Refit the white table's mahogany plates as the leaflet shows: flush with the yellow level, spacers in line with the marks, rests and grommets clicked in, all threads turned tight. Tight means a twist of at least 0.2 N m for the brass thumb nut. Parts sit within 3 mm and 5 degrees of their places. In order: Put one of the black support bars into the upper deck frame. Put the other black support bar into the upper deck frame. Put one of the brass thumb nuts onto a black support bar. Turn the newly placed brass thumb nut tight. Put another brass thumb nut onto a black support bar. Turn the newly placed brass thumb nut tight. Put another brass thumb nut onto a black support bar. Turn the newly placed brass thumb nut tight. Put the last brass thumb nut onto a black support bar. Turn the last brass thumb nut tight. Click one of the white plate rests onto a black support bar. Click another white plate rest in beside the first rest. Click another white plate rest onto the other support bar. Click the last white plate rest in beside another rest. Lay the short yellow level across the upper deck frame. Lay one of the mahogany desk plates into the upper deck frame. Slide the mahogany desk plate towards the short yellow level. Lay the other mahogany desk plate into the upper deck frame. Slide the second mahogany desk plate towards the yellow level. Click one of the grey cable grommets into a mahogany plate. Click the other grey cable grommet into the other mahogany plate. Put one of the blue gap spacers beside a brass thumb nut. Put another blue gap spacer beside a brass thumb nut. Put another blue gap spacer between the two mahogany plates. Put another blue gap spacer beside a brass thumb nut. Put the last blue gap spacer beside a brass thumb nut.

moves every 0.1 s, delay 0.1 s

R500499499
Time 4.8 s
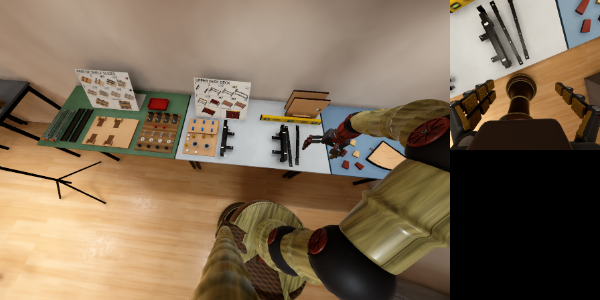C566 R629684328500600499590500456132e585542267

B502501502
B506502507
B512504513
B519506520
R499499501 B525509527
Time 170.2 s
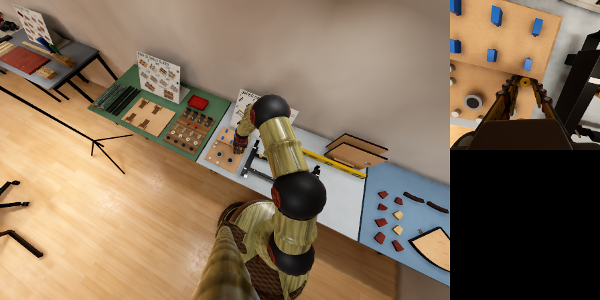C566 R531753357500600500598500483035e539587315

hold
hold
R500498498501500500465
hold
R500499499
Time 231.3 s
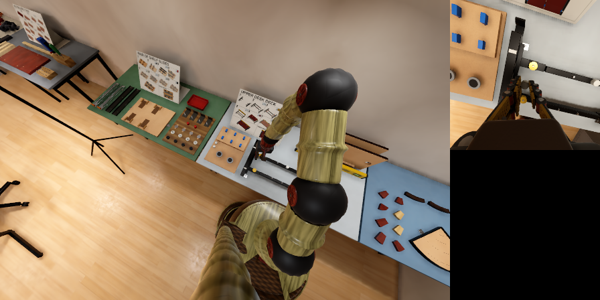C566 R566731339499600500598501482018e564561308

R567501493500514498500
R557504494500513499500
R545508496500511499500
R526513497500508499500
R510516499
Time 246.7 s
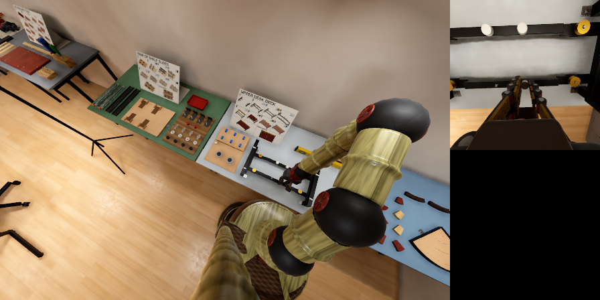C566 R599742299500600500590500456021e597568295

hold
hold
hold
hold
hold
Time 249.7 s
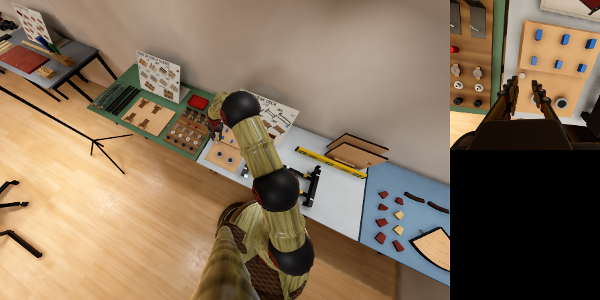C566 R491736376501600499597499474032e518583314

R498518501501499501500
R501509498
hold
R501499498
hold
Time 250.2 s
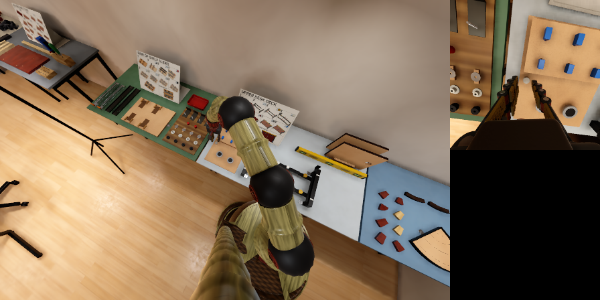C566 R489743378500600500597500475032e515591317

R501499499
hold
R501498499
R501498499
hold
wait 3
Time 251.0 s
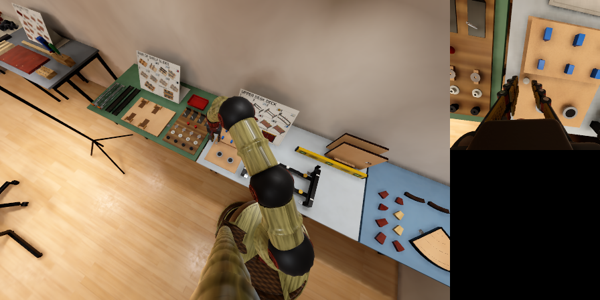C566 R489743378500600500597500475032e516591317

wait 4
Re500508498
R501498498
hold
R500497498
hold
hold
hold
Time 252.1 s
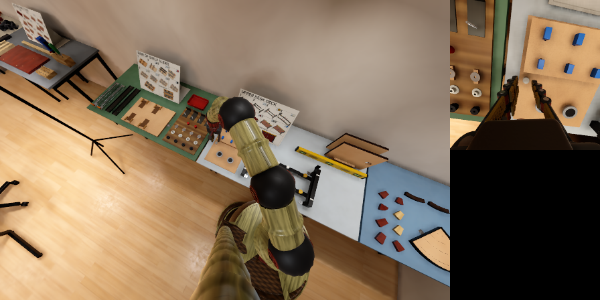C566 R489743377500600500597500475032e516591317

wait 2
R501504498
R502511497
R502517496
R502516497
R501515497
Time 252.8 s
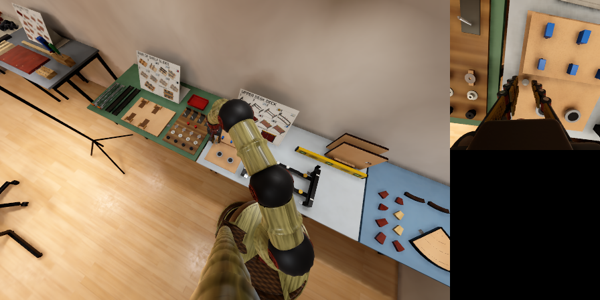C566 R490749377501600500597499475032e515594318

R501511499
R500505499
hold
hold
R501498498500500500468
hold
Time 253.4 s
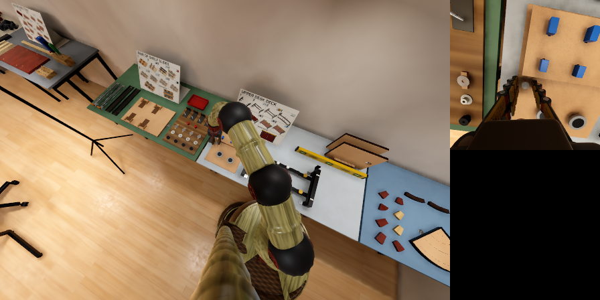C566 R490753377500600500597500475032e515598319

hold
hold
hold
hold
hold
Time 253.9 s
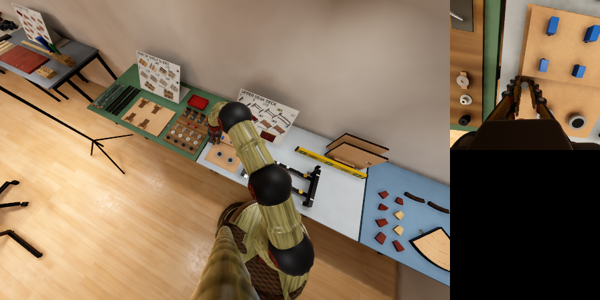C566 R490753377500600500597499475019e515599319

hold
hold
hold
hold
hold
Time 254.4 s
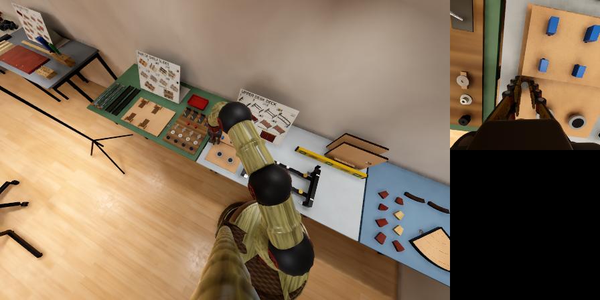C566 R490753377500600500597499475018e515599319

R500488499
R500477499
R500463499501501500500
R504457495500502500500
R519456485500503500500
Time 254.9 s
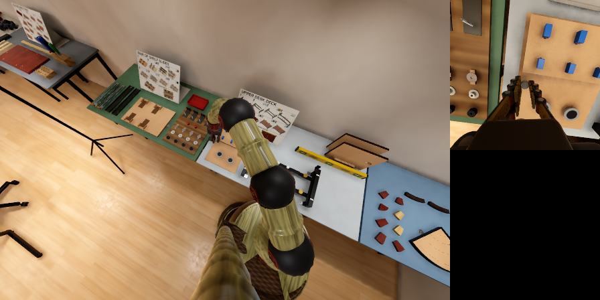C566 R490744376500600501597500474018e516592317

R536463474499503500500
R550477465499503500500
R556488461499503500500
R558496458499503500500
R557498459499503499500
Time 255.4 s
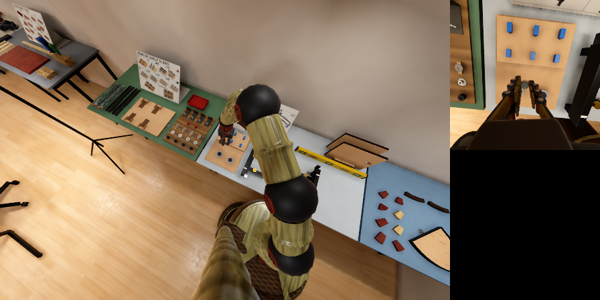C566 R511731362499600501595501469018e527573310

R557499458499503499500
R557499458500503499500
R558499458500503499500
R558499458500503499500
R558499458499503499500
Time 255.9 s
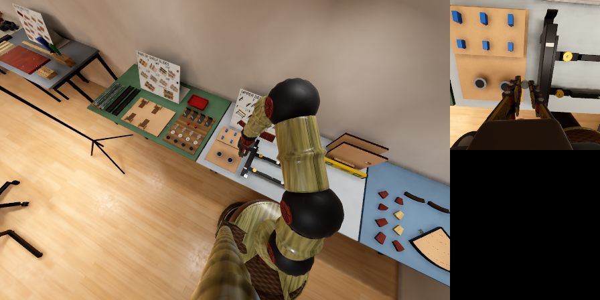C566 R539731342499600501593501464018e543564304

R558499459499503499500
R558500459499503499500
R557500459500503499500
R556500459500503499500
R553501461500503499500
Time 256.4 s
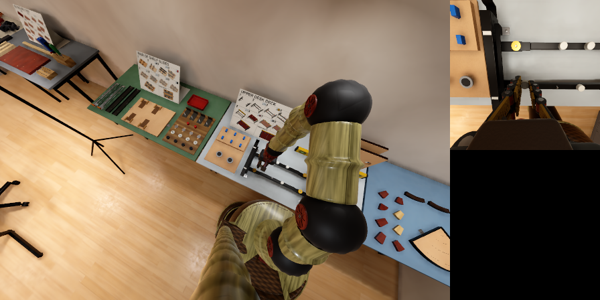C566 R568731322499600501591501460018e563560299

R546505467
R535509474499502499500
R520513485
R508515495
R501511500
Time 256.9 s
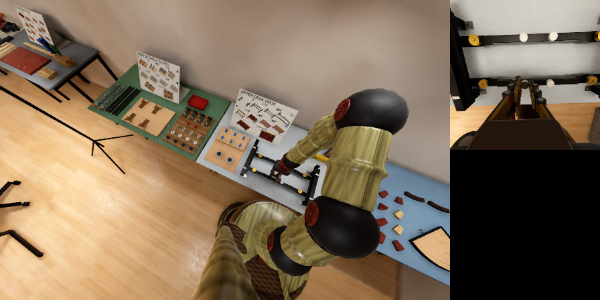C566 R584736309500600500590500456018e579562296

hold
hold
hold
hold
hold
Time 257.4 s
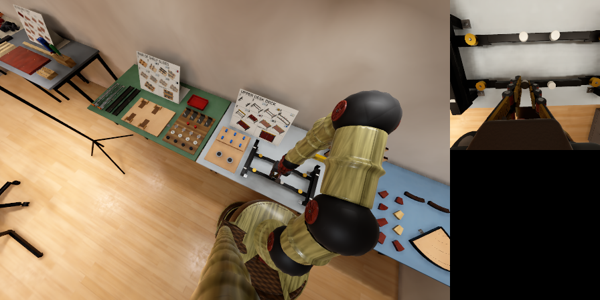C566 R585738309500600500590500457018e580565297

hold
hold
hold
R499501493
R497503489
R497506490
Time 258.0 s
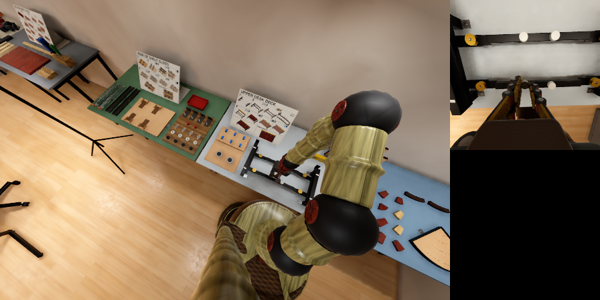C566 R585738309500600500590500457018e580565297

R498507495
R500505498
Re498505496
Re499502494
Re497501495
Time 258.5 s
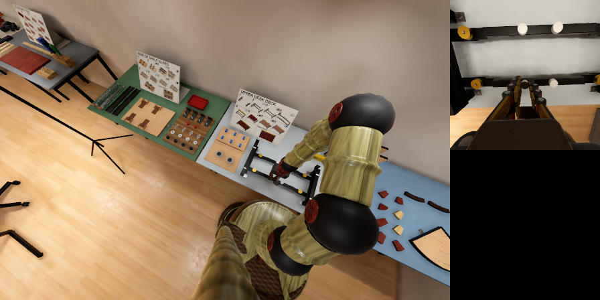C566 R584741307500600500590500456018e581568298

Re497502495
R500499499
R500500499
R500504499
R500508499
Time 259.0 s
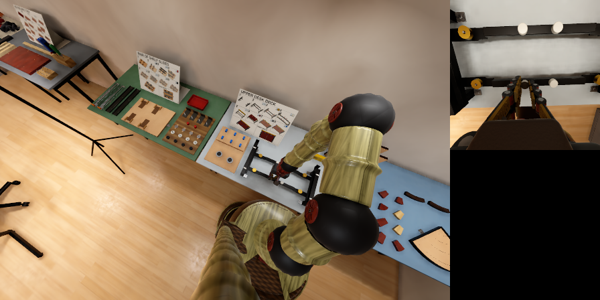C566 R584741307500600500590500457018e581568298

R500507499
Re498509493
Re497508491
Re498508492
hold
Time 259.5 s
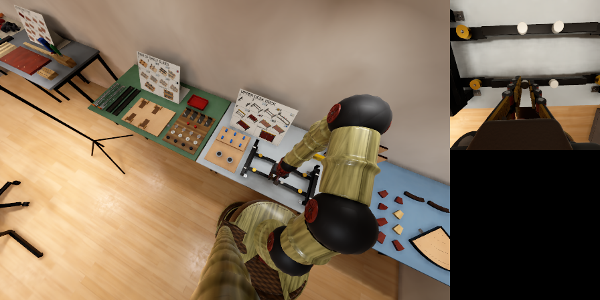C566 R584742308500600500590500457018e581569299

hold
R500501499
R500496499
R500495499
hold
hold
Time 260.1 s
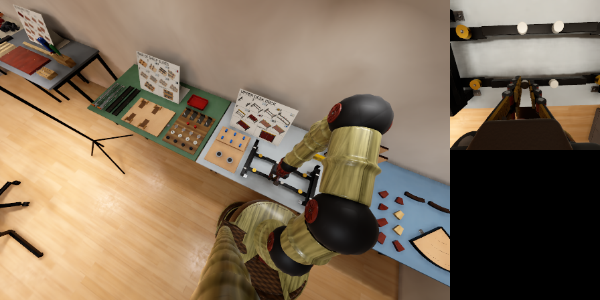C566 R583742306500600499590500457018e580568298

R500495500501500500514
hold
hold
hold
hold
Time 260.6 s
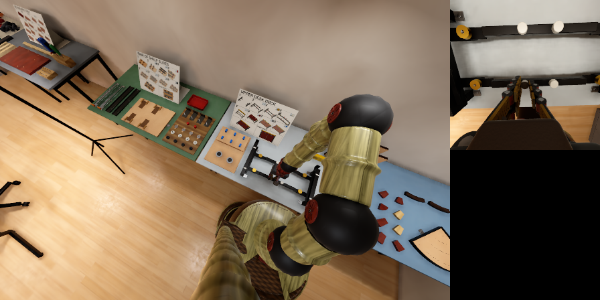C566 R583742307500600500590500456020e580568298

hold
hold
hold
hold
hold
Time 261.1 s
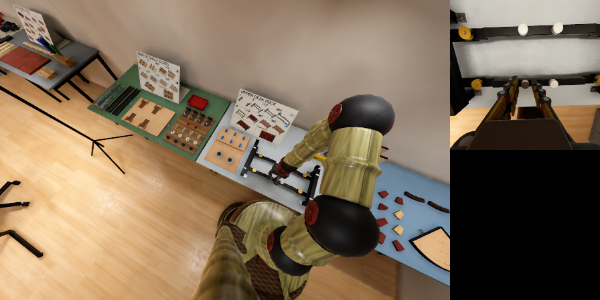C566 R584741307500600500590500457032e580568297

R500489498500501500500
R502481499500504500500
R514479507500512500500
R527485514500520500500
R542491525500527500500
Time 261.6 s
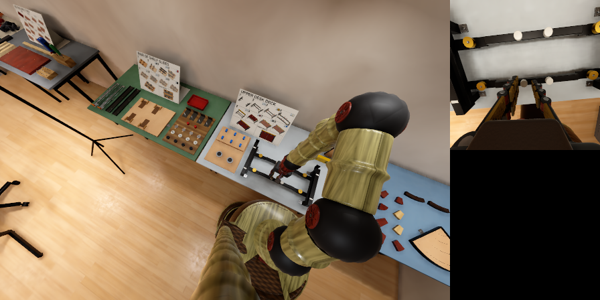C566 R587735309500600500585500447032e581563294

R551496531500531500500
R556498535500533500500
R557499535501533500500
R557498535502533500500
R557498534502533500500
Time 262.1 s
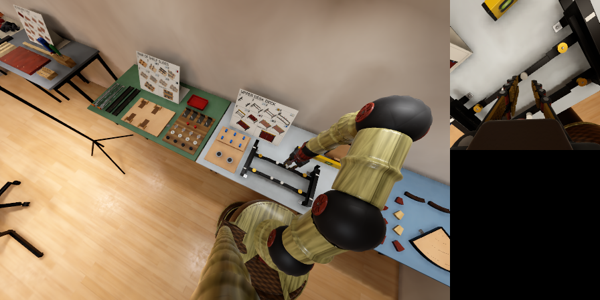C566 R613734326499600500544501410032e593565294

R558498534502533499500
R557499535503533499500
R555499534504532499500
R552499532504530499500
R545498528504526498500
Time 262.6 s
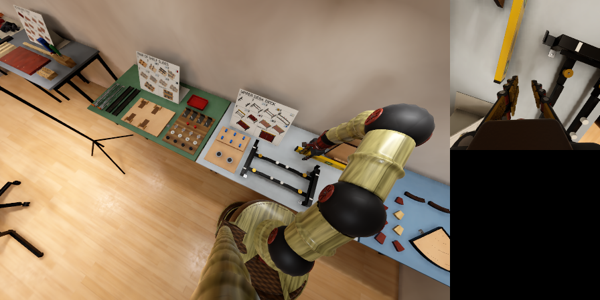C566 R641734344500600504487504401032e607574296

R536498523504521498500
R526498516503516499500
R517498511502511499500
R508498505
hold
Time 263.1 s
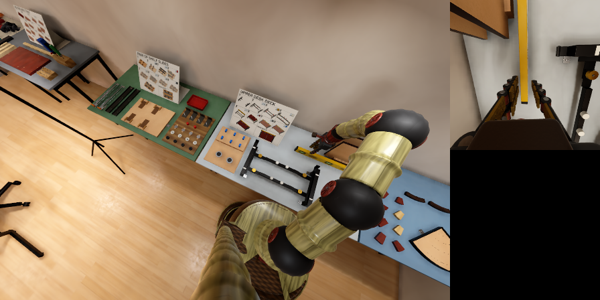C566 R656734353503600508458508410032e613581298

hold
hold
hold
R499499500
R498499500500501500500
R498499500
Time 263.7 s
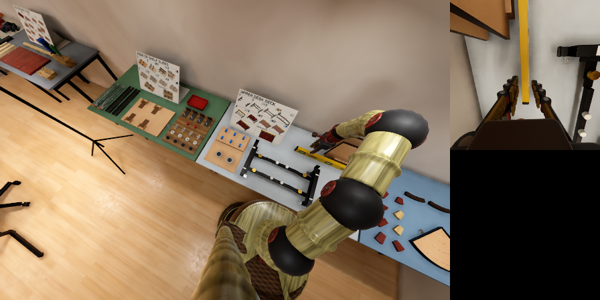C566 R657734354504600508458509410032e613581298

hold
hold
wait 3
R507500496
R515502492
R526505486
